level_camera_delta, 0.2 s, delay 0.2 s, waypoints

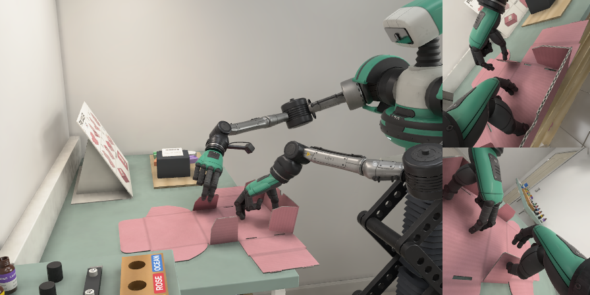R -44 455 1186, -26 92 -29, -2 -30 -95, 40, tips 15 19 124, 24 74 125, 6 74 125, -9 40 66, -22 39 59. L 100 500 1145, -1 100 -2, 97 1 -25, 77, tips 14 -1 125, 23 -94 126, 7 -91 125, -10 -40 65, -21 -39 59. Base. Camera 1377, 0 25 97, 100 1 0

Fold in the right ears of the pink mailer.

R505525475505500500498t501502500i500501500m500500500r500500500l500500500 L502510499500500499501t501500500i500501500m500498500r500500500l501500500 B501500500
